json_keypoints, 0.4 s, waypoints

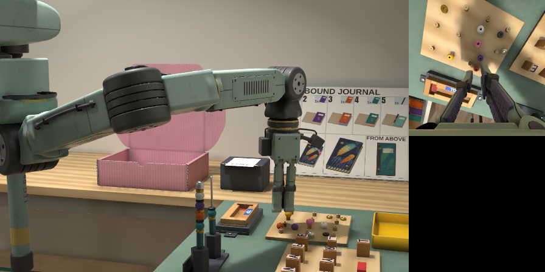R 722 160 66, 0 0 -100, 38 -92 0, 17. Camera 898 -979 369, -28 95 -14, 96 29 0
{"arm": {"points": [722.7, 160.8, 186.2, 715.2, 177.4, 66.2, 729.4, 143.2, 66.3]}}

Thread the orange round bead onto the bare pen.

{"arm": {"points": [717.8, 161.0, 170.6, 710.9, 177.8, 50.5, 723.8, 143.2, 50.6]}}
